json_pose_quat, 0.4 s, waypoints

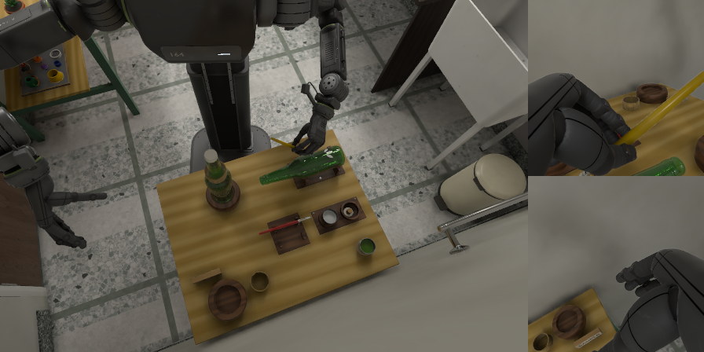R 548 -188 422, 11 75 -65, 84 -42 -34, 81, tips 13 -10 103, 18 89 104, 3 90 105, -11 90 102, -24 88 86. L 286 247 184, 29 -64 -71, -95 -11 -29, 6, tips 13 -28 105, 17 -47 106, 4 -47 105, -10 -46 102, -23 -42 92. Base. Camera 692 121 998, -36 3 -93, 3 100 2
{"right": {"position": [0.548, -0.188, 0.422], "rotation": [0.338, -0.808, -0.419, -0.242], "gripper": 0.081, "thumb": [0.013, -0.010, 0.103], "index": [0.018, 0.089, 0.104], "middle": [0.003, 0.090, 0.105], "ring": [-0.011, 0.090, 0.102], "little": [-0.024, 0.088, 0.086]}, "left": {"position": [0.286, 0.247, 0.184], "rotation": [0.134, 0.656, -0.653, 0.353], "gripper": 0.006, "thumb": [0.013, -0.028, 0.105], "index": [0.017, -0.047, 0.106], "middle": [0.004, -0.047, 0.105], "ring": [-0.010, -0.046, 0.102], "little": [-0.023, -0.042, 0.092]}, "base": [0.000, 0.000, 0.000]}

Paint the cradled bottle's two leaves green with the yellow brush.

{"right": {"position": [0.547, -0.189, 0.422], "rotation": [0.337, -0.807, -0.419, -0.243]}, "left": {"position": [0.248, 0.229, 0.155], "rotation": [0.131, 0.645, -0.667, 0.349], "gripper": 0.000, "thumb": [0.013, -0.040, 0.101], "index": [0.017, -0.038, 0.103], "middle": [0.004, -0.045, 0.104], "ring": [-0.010, -0.045, 0.102]}}
